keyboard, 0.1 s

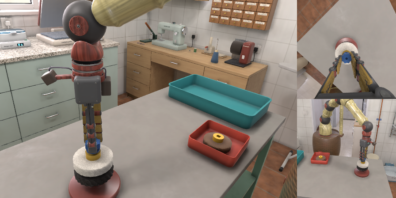R -117 341 455, 1 100 0, -18 0 98, 31. Camera 501, 3 43 90, 100 -6 0

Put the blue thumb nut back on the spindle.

> a1 f1 z14
